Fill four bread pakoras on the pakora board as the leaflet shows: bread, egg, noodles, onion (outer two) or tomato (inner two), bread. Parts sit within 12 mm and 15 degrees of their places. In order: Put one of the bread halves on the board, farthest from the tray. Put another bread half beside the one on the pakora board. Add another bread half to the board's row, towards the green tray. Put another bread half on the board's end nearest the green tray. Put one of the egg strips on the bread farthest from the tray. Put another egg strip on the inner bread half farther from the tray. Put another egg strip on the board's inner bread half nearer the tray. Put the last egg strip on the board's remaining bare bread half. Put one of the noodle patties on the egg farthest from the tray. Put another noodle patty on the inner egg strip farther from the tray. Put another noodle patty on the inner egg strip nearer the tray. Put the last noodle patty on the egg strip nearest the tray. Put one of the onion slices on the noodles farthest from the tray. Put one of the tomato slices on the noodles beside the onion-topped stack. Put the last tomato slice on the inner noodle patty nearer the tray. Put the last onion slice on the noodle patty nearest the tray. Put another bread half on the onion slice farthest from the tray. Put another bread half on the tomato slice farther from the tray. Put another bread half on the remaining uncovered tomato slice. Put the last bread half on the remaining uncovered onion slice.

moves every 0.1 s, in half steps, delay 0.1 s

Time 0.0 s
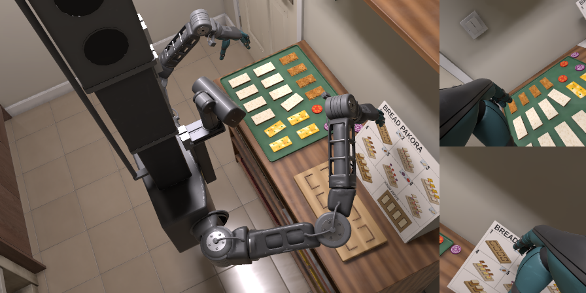C557 R577819461499600501590500543096t515488623i521606624m504606625r487607622e541804365 L472826565499600500409499458096t515512623i521394624m504394625r487393622e385839546

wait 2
Li501500500r500511501
Li502500500m501500500r500542494
Li502500500m502500500r502563467
Lr503550448
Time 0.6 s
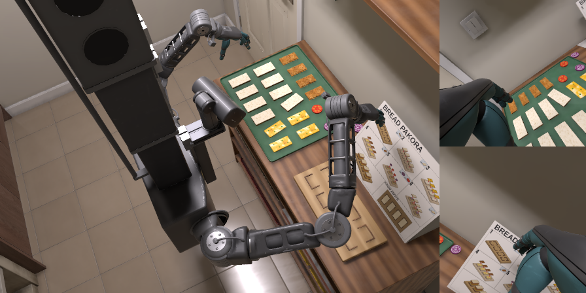C557 R577819461499600500590500543096t515488623i521606624m504606625r487607622e541804365 L472826565499600500409499458096t515512623i523395624m505394625r487424620e385839546

Lr502522457
Lr501502478
Lr500500492
Lt500499500i500501500m500501500r500500496
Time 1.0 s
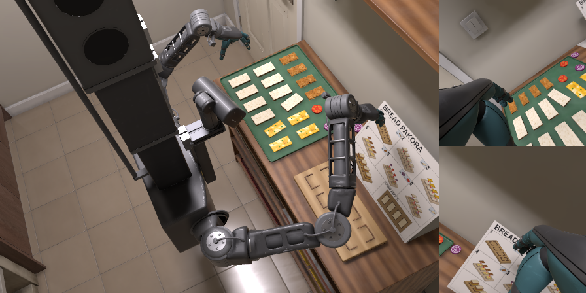C557 R577819461499600500590500543096t515488623i521606624m504606625r487607622e541804365 L472826565499600500409499458096t515512623i523394624m506394625r490460569e385839546

R498500494 Lt500488501i500515501m500512500r500500498
R494500485
R487500466 Lt500486501i501513500m500512500
R481500449 Lt500493500i501504500m500511500
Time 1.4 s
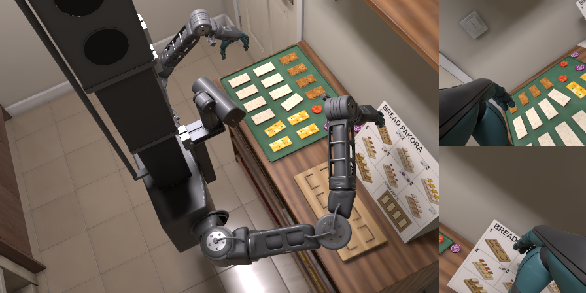C557 R575819458500600501590500543096t515488623i521606624m504606625r487607622e541804362 L472826565499600500409499458076t515499624i523410625m506406625r490460566e385839546

R474500431 Lt500494500i500504500m500505500
R467500418 Lt500496500m500505500
R463500407 Lt500495500i500503500m500501500
R461500402 Lt500499500i500501500
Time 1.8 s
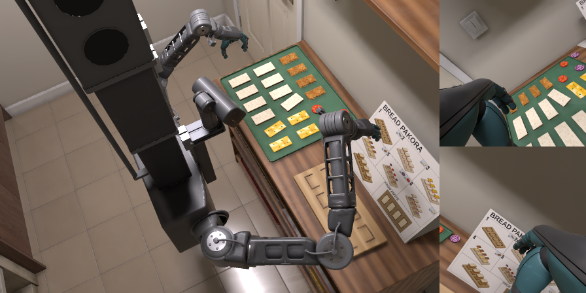C557 R569819442500600501590500543096t515488623i521606624m504606625r487607622e540806346 L472826565499600500409499458064t515493624i524414625m506413625r490460566e385840546

R460500395 Lt500495500i500503500m500502500r500500499
R460500393 Lt500501500i500499500m500501500r500500501
R461500397 Lt500501500i500499500r500500501
R462500405 Lt500502500i500499500
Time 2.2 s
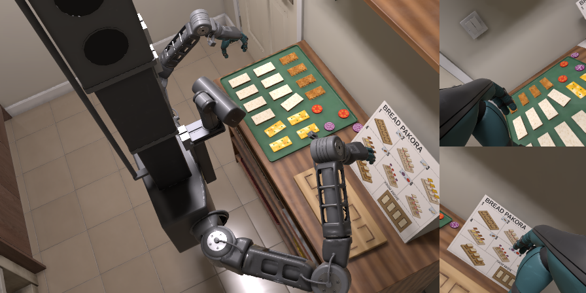C557 R561819421500600501590500543096t515488623i521606624m504606625r487607622e534808326 L472827565499600500409499458062t515492624i524414625m506414625r490460567e385840546

R466500415
R472500425 Lr500500499
R478500442
R485500461
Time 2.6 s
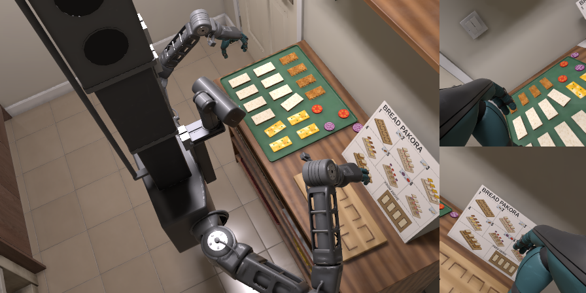C557 R555819405500600501590500543096t515488623i521606624m504606625r487607622e526809311 L472827565499600500409499458063t515492624i524414625m506414625r490460566e385840546

R492500479
hold
hold
hold
B500502496
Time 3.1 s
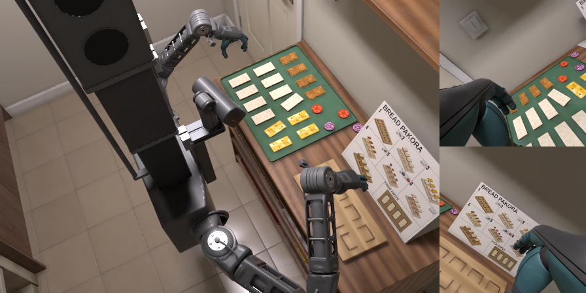C557 R554819403500600500590500543096t515488623i521606624m504606625r487607622e524809309 L472826565499600500409499458063t515492624i524414625m506414625r490460566e385839546

B500506487
B500511473
R498500501 B500517460
B499523447
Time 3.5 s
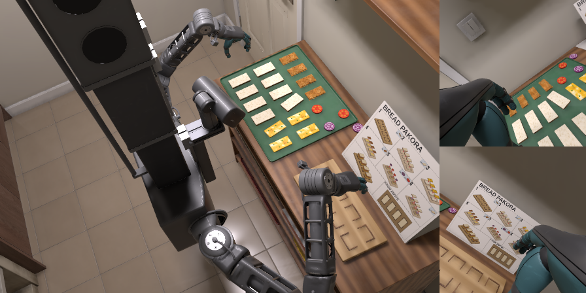C557 R552819399500600500592500538096t515488623i521606624m504606625r487607622e515809306 L478827565499600500407499462063t515492624i524414625m506414625r490460566e393839552

B498528437
B497531429
R501500502 B495533423
B493535420
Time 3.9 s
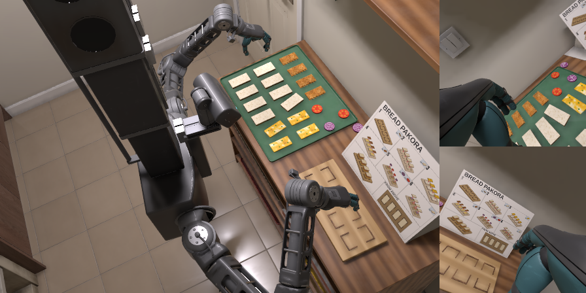C557 R542819387500600500598500521096t515488623i521606624m504606625r487607622e488809302 L500826563499600500402499480063t515492624i524414625m506414625r490460566e414839567

B491535419
B489533421
B488530426
B488526433
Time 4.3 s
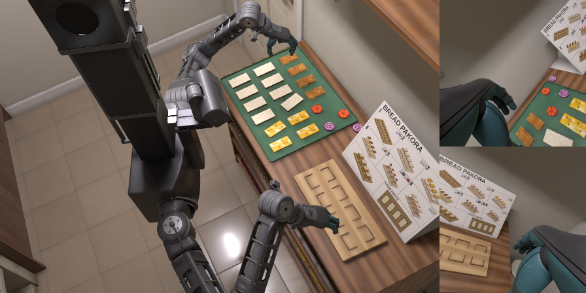C557 R527819375500600501600500501096t515488623i521606624m504606625r487607622e461809302 L520826557499600500400499500063t515492624i524414625m506414625r490460566e434839576

B488522442
B490517453
B493512466
B495507480
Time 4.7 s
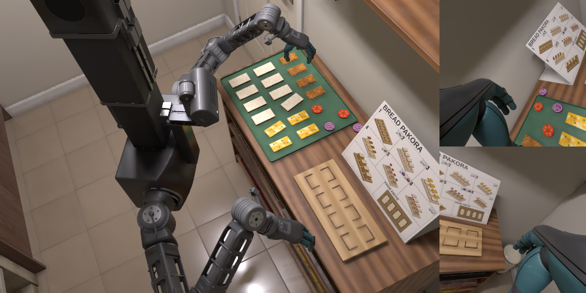C557 R510819366500600501599500484096t515488623i521606624m504606625r487607622e433809305 L534827546499600500401499517063t515492624i524414625m506414625r490460566e452839580

hold
hold
hold
hold
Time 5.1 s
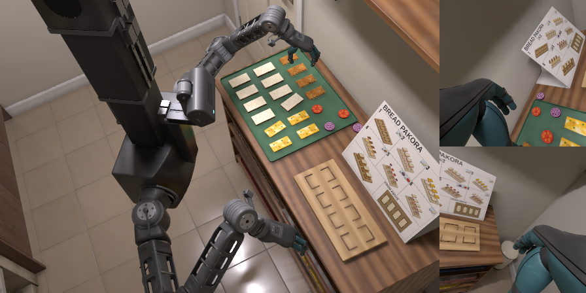C557 R506819364500600501598500481096t515488623i521606624m504606625r487607622e427809307 L537827544499600500402499520063t515492624i524414625m506414625r490460566e456839580

hold
hold
hold
L501500497502502499500
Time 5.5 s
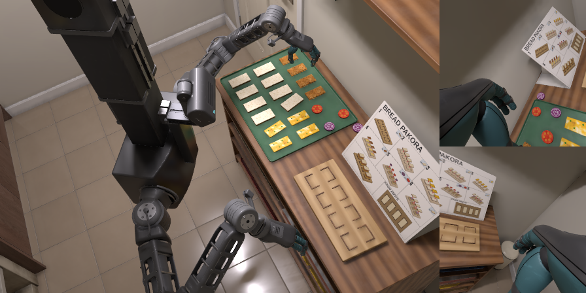C557 R506819364500600500598500481096t515488623i521606624m504606625r487607622e427809307 L537827544499600500402499520063t515492624i524414625m506414625r490460566e456839580

L502500493503504501500
L501498487506510500500
L504498482508514499500
L503498475511518500500e510482503
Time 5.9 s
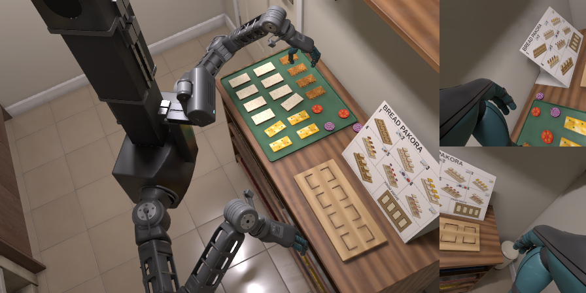C557 R506819364500600500598500481096t515488623i521606624m504606625r487607622e427809307 L537826542499600502403498523063t515492624i524414625m506414625r490460566e456838581

L502500471513520501500e513480501
L501502470515524501500
L501504468518528502500
L499508468520530503500e502460510
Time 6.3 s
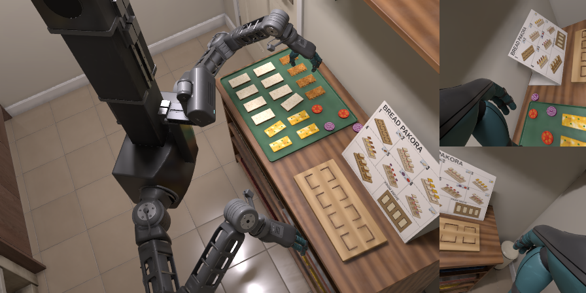C557 R506819364500600500598500481096t515488623i521606624m504606625r487607622e427809307 L538826537500599512407495536063t515492624i524414625m506414625r490460566e458833581

L497510469520532503500e503460507
L494514472521532505500e502460506
L492516479522534507500e495452508
L489522487522534507500e488448509
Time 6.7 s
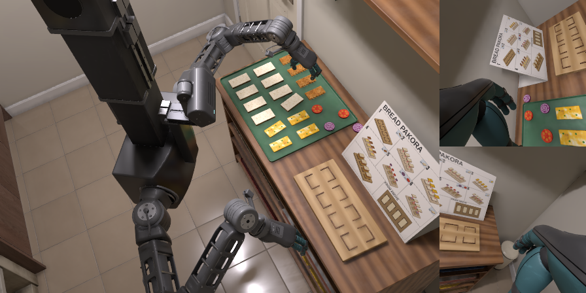C557 R506819364500600500598500481096t515488623i521606624m504606625r487607622e427809307 L537828532501597526417486555063t515492624i524414625m506414625r490460566e459824583

L485526495521532509500e485450510
L482530503521530511500e478452508
L479532512519528512500e474446510
L474538523516526513500e463446510
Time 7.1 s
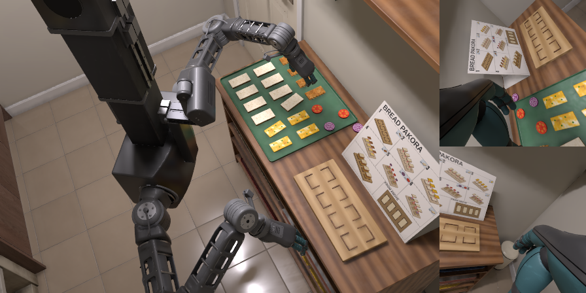C557 R506819364500600500598500481096t515488623i521606624m504606625r487607622e427809307 L534834531503591542435470570063t515492624i524414625m506414625r490460566e454811585

L470538533514524514500e456452508
L464538541510522515500e449452506
L460546547506518517500e443462507
L455544551502514516500e441466503
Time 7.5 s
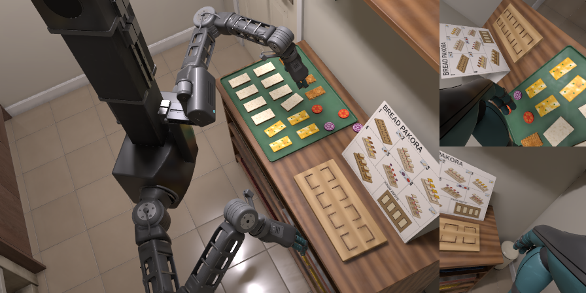C557 R506819364500600501598500481096t515488623i521606624m504606625r487607622e427809307 L527842539502587550451457576063t515492624i524414625m506414625r490460566e444802586

L451544553499512515500e435474503
L448544554495510515500e430480503
L444546551490508512500e425486500
L441546548486504509500e424490497
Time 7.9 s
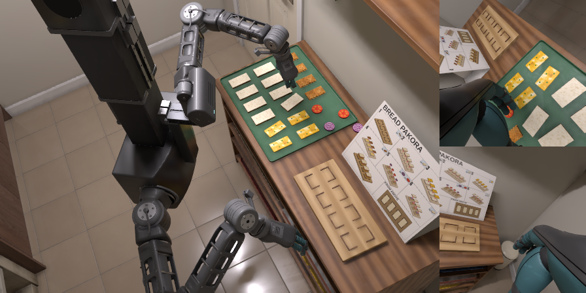C557 R506819364500600501598500481096t515488623i521606624m504606625r487607622e427809307 L517851549497588548462455580063t515492624i524414625m506414625r490460566e431797587

L439548542486502508500e428504495
L441546535482500504500e427510493
L442548526478500504500e433514491
L444548521477498502500e434516489
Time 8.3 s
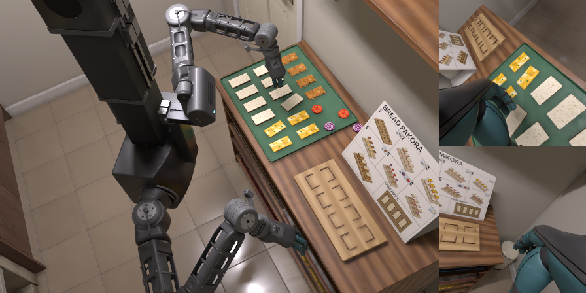C557 R506819364500600501598500481096t515488623i521606624m504606625r487607622e427809307 L506859556494592540465461585063t515492624i524414625m506414625r490460566e419798586

L447546513477498500500e436520488
L453542505478496498500e439522487
L459540498477496496500e446526486
L464538494479496495500e452526486
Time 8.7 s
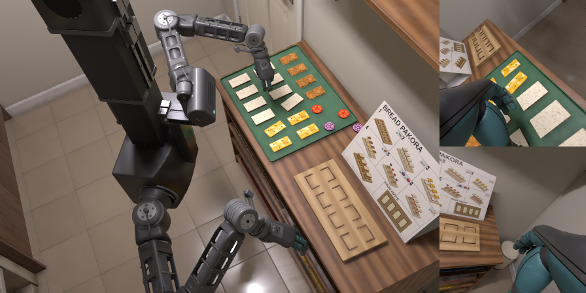C557 R506819364500600501598500481096t515488623i521606624m504606625r487607622e427809307 L494870559494597522463477590063t515492624i524414625m506414625r490460566e403803583

L467534493481496494500e454526485
L472528489481496494500e463524486
L478526487483496496500e470526488
L483522489486496497500
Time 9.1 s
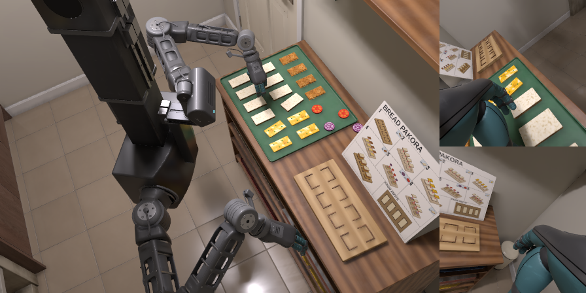C557 R506819364500600501598500481096t515488623i521606624m504606625r487607622e427809307 L488876556497600508460492591063t515492624i524414625m506414625r490460566e395808580

L486516490490498495500
L491510493492498497500
L493508494495498498500
hold
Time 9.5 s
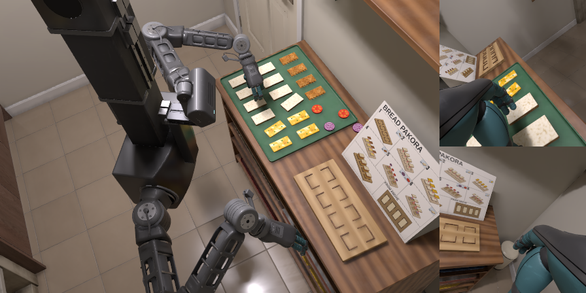C557 R506819364500600500598500481096t515488623i521606624m504606625r487607622e427810307 L485879554499600502458498591063t515492624i524414625m506414625r490460566e392810579

hold
L500502500
L502510499
L502522499
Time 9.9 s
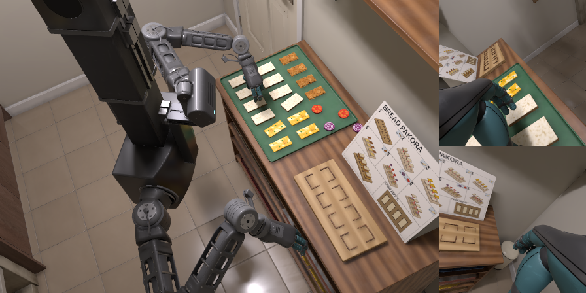C557 R506819364500600500598500481096t515488623i521606624m504606625r487607622e427810307 L485880554500600501458499591063t515492624i524414625m506414625r490460566e392810578

L504538499498502501500
L502550499
L503546501
L500534500
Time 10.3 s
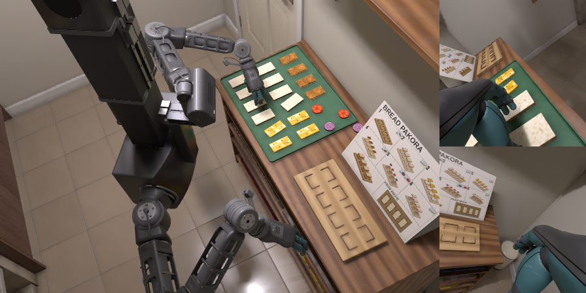C557 R506819364500600500598500481096t515488623i521606624m504606625r487607622e427810307 L486888554499600500459500591063t515492624i524414625m506414625r490460566e395811580

L500518500e501508502
hold
hold
hold
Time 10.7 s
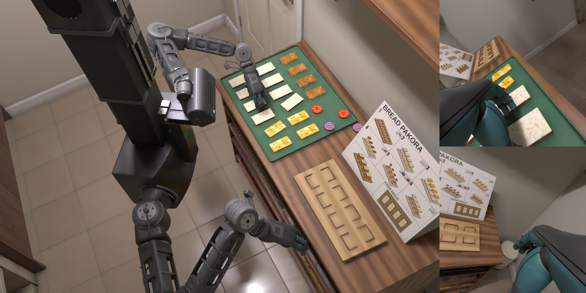C557 R506819364500600500598500481096t515488623i521606624m504606625r487607622e427809307 L486892554500600500459500591063t515492624i524414625m506414625r490460566e396813580

hold
L500518500502498499500
L500536500t500494500i500505500m501505500
L500540500t500490500
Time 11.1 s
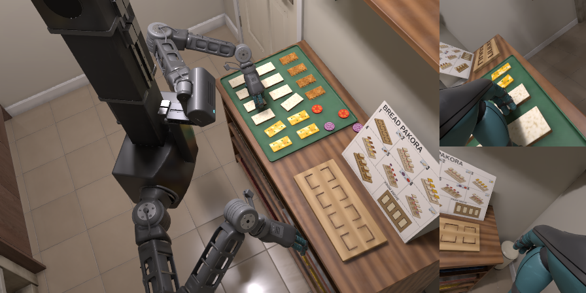C557 R506819364500600501598500481096t515488623i521606624m504606625r487607622e427809307 L486894554500600500458500591063t515492624i524414625m506415625r490460566e396813580

L502528499t500495500i500505500m500505500
L502514499t500496500i500505500m500505500
Lt500497500i500505500m500505500
Lt500497500i500501500m500501500
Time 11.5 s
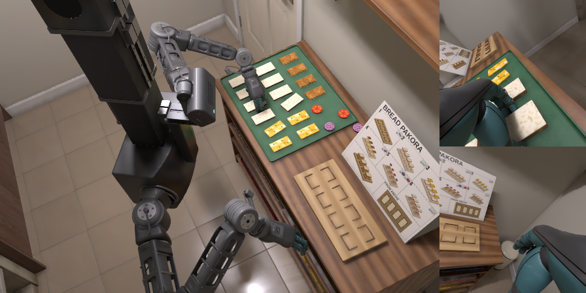C557 R506819364500600501598500481096t515488623i521606624m504606625r487607622e427809307 L486899554500600501458499591049t516485624i524421625m506421625r490460566e398813582

Lt500493499i500502500m500502499r500500498
Lt500488499i500504500m500504499r500500497
Lr500500497
Lt500489498i499507499m500507499r500500497
L497494499t500489498i499508499m499508499r500500497
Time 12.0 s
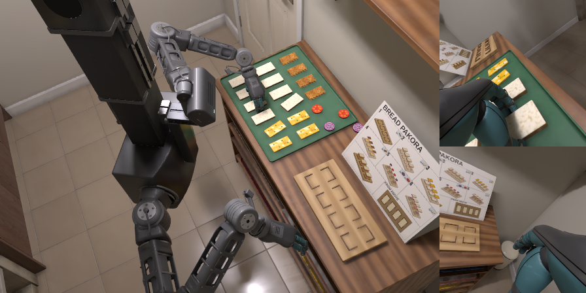C557 R506819364500600501598500481096t515488623i521606624m504606625r487607622e427809307 L486899554500600501458499591044t516482624i524423626m507423625r490460562e398813582

L499482498t500490498i499507499r500500497
L507468485t500492499i500505499m500505499r500499497
L520458463t500494499i500503499m500503499r500499497
L535458435t500496500i500501500m500502500
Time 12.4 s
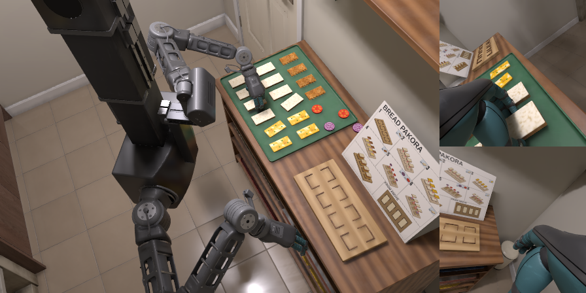C557 R506819364500600501598500481096t515488623i521606624m504606625r487607622e427809307 L487894552500600501458499591041t515481624i524425625m506425625r490459559e397813581

L547466414t500497500m500501500r500499500e548498520
L552474401t500498500i500500501r500500502e571502524
L554478399t500499500m500501500r500500503e586504523
L556482398r500501504e594506522
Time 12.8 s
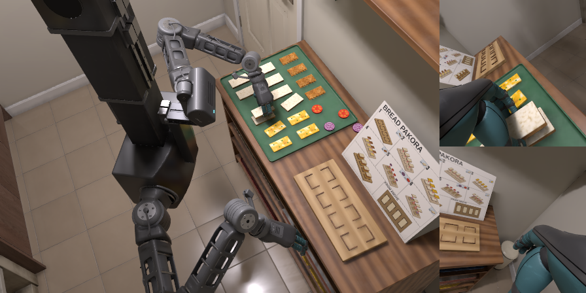C557 R506819364500600500598500481096t515488623i521606624m504606625r487607622e427809307 L498887532500600501458499591043t515482624i524424626m506424625r490459559e411812586

L554486399500502500500t500499500
L553486397t500499500m500500499r500501503
L555488396t500499500
L555492396497500499500r500500502
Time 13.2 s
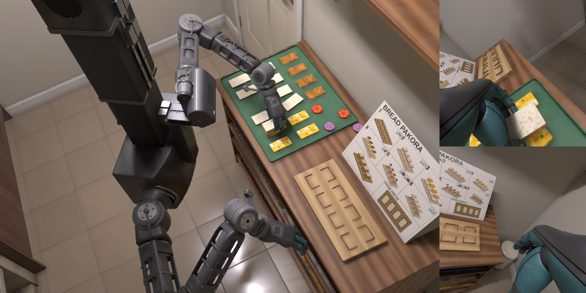C557 R506819364500600500598500481096t515488623i521606624m504606625r487607622e427810307 L507885514500600501459499591044t515483625i524424626m506424625r490460563e428813588

L556492398i500500499m500501500
L556492398
L556492398500502500500e625510463
L556494398t501496499i500502500m500502500e621508452
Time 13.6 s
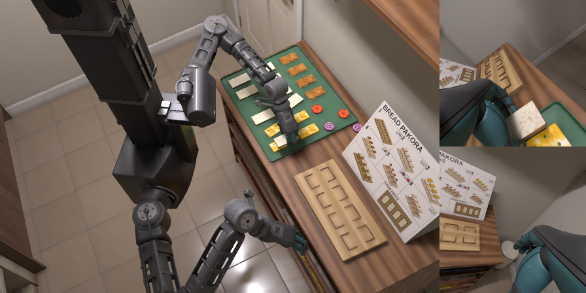C557 R506819364500600500598500481096t515488623i521606624m504606625r487607622e427810307 L520883490499600501459499591045t515483625i524423625m506423625r490459564e460817583

L556496398t501493499i500503500m500503500r500500498e616502444
L554498399499500498500i500504500m500504500r500500497
L554496399m500504499
L556498398m500503499r500500497
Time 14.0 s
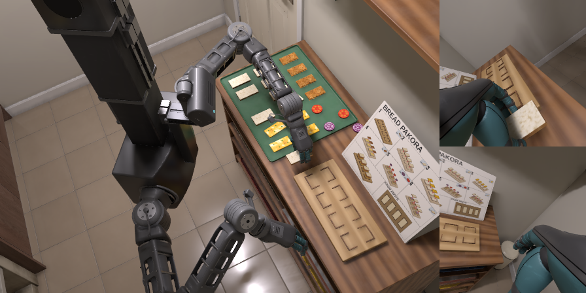C557 R506819364500600500598500481096t515488623i521606624m504606625r487607622e427809307 L531883469500600501460499591043t516482624i524424625m506424626r490459562e482818570

L556500398t500496500i499502500r500499498
L556500398t500497500i500501500m500501500r500499499
L555498396499502498500t500498500r500500501e570504407
L555500396r500500502e563502401
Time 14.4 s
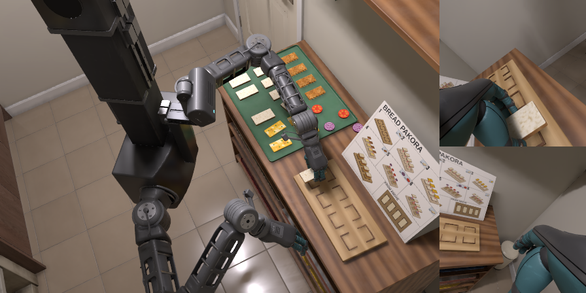C557 R506819364500600500598500481096t515488623i521606624m504606625r487607622e427809307 L541883451499600501460499591043t516482625i524424626m506424625r490459560e495820557

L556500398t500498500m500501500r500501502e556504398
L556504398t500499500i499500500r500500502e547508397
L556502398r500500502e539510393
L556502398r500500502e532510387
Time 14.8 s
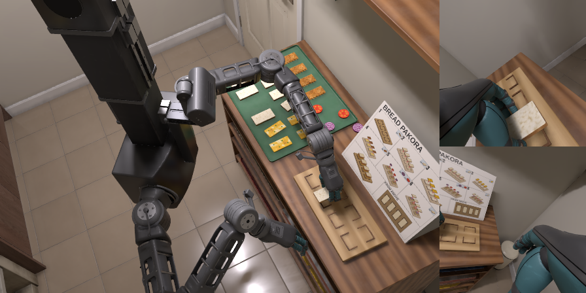C557 R506819364500600500598500481096t515488623i521606624m504606625r487607622e427809307 L552883430500600501460499592044t516483625i523424626m506424626r490459562e507821536

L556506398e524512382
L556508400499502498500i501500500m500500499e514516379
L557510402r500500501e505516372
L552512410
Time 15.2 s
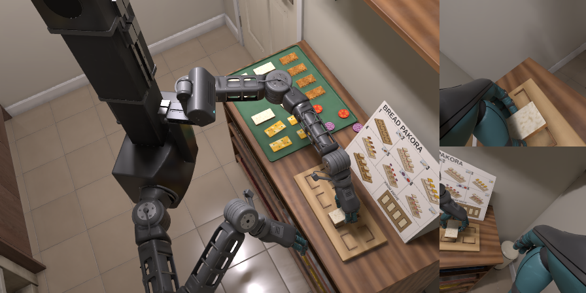C557 R506819364500600500598500481096t515488623i521606624m504606625r487607622e427809307 L565885406499600501461499592045t515483625i524423626m506423625r490459564e512824505

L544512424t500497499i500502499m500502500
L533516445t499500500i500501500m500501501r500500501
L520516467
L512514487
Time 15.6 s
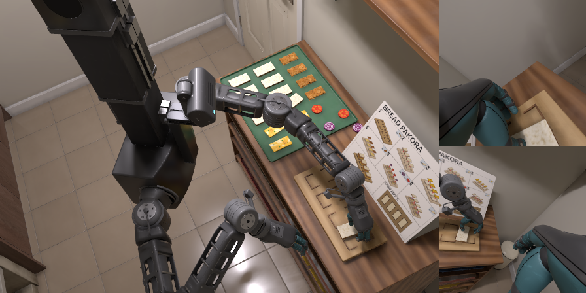C557 R506819364500600500598500481096t515488623i521606624m504606625r487607622e427809307 L571888394500600501461499592042t515482624i524424625m506424626r490459565e509827486

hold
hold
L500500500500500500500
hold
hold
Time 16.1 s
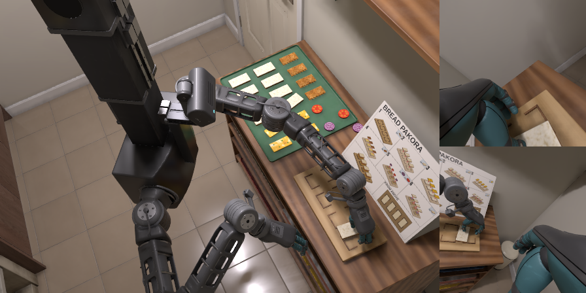C557 R506819364500600500598500481096t515488623i521606624m504606625r487607622e427809307 L572888393500600500461500592043t515482625i524424626m506424626r490459566e508828485

L500490504500502500500t500505500i500495500m500494500
L496482512500504500500t500510500i500490500m500490500
L488480526500510500500
L484490536500516500500
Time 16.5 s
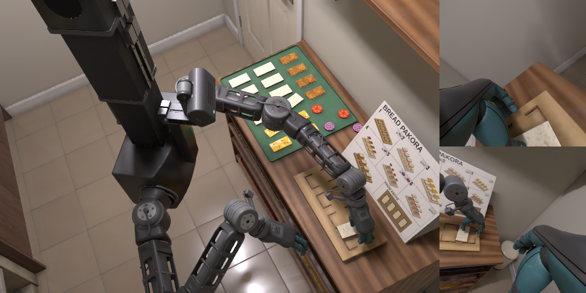C557 R506819364500600500598500481096t515488623i521606624m504606625r487607622e427809307 L571886395500600500463500593057t515489625i524417626m506417626r490459566e509827489

L487506533500514500500
L492518518500508500500
L495514504
hold
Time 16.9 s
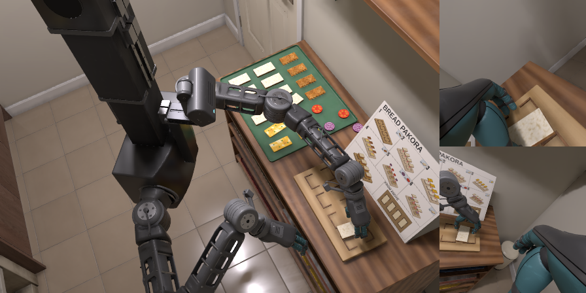C557 R506819364500600501598500481096t515488623i521606624m504606625r487607622e427809307 L569887400500600500471500596063t515492625i524414626m506415626r490459566e510828494

hold
hold
L500520500
L502538499t500494500i500505500m500505500
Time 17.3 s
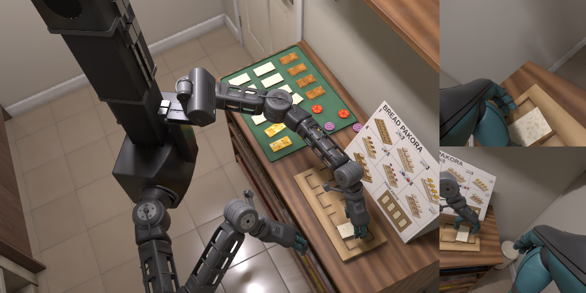C557 R506819364500600501598500481096t515488623i521606624m504606625r487607622e427809307 L569888400500600500471500596063t515492625i524414626m506415626r490459566e510829494

L500540500501500502500t500490500i500510500
L500522500t500496500i500504500m500505500
L500510500t500496500i500505500m500506500e499498498
L503504501t500500499i500502500m500501500
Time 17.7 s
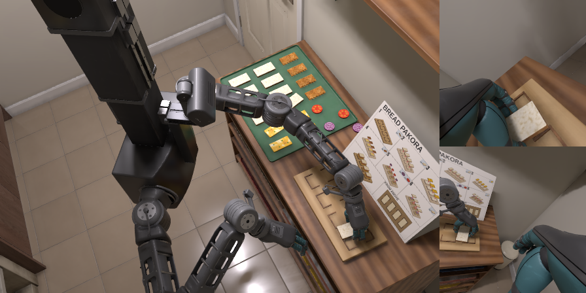C557 R506819364500600500598500481096t515488623i521606624m504606625r487607622e427809307 L569894400499600501471499596050t515486625i524421626m506420626r490459566e509831493

Lt501495499i499504499m500502499r500500499
Lt501490499i499505499m500503499r500500497
Lt501489499i499505499m500504499
Lt500489499i500507500m500505499r500500497
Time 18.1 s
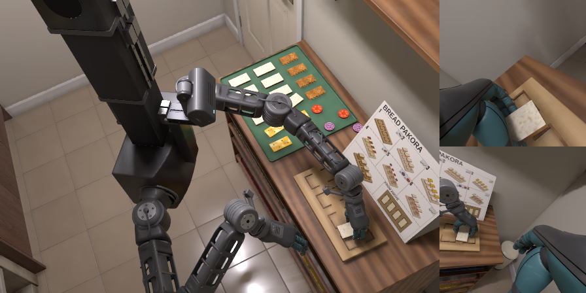C557 R506819364500600500598500481096t515488623i521606624m504606625r487607622e427809307 L569894400500600501471499596046t515484624i524423625m506422625r490459564e509831492

Lt500489499m500506499r500500497
L500496500i500508499
L500486500t501491499r500500497
L502472495500498500500t501494499i499505499m500503499
